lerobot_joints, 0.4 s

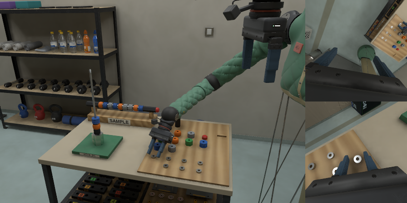R joints 37 35 -61 97 -133 43 2, 792 -33 812, 45 55 -71, 77 -63 0, 44. L joints 142 76 -124 123 108 -98 44, 574 445 1343, 0 0 -100, 0 -100 0, 110. Torso joints 812. Base. Camera 861 1014 1503, -6 -93 -37, -100 7 -2
{"right_j1.pos": 37.1, "right_j2.pos": 34.8, "right_j3.pos": -61.5, "right_j4.pos": 97.2, "right_j5.pos": -133.3, "right_j6.pos": 43.0, "right_j7.pos": 2.0, "right_grip.pos": 40, "left_j1.pos": 141.6, "left_j2.pos": 76.1, "left_j3.pos": -123.6, "left_j4.pos": 122.6, "left_j5.pos": 108.3, "left_j6.pos": -98.0, "left_j7.pos": 44.3, "left_grip.pos": 100, "t1.pos": 811.8, "forward.pos": 0.0, "left.pos": 0.0, "turn_left.pos": 0.0}

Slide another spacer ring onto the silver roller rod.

{"right_j1.pos": 36.9, "right_j2.pos": 34.6, "right_j3.pos": -61.6, "right_j4.pos": 96.6, "right_j5.pos": -133.4, "right_j6.pos": 42.5, "right_j7.pos": 1.7, "right_grip.pos": 40, "left_j1.pos": 141.6, "left_j2.pos": 76.1, "left_j3.pos": -123.6, "left_j4.pos": 122.6, "left_j5.pos": 108.3, "left_j6.pos": -98.0, "left_j7.pos": 44.3, "left_grip.pos": 100, "t1.pos": 811.8, "forward.pos": 0.0, "left.pos": 0.0, "turn_left.pos": 0.0}
